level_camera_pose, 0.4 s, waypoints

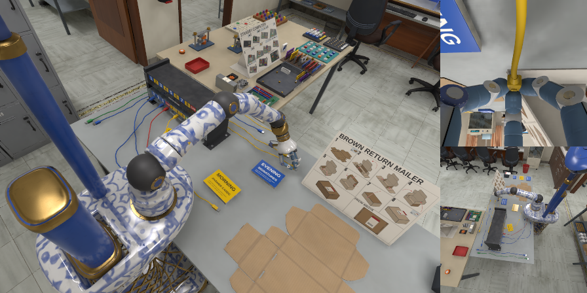R 426 882 639, 47 76 -44, 87 -33 36, 6, tips 0 -14 145, 12 8 146, -5 3 146. Base. Camera 944, 6 77 64, 100 -8 0
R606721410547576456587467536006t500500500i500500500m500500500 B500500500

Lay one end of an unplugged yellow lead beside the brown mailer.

R604711392535576446593467514000t500511494i487489491m511493492
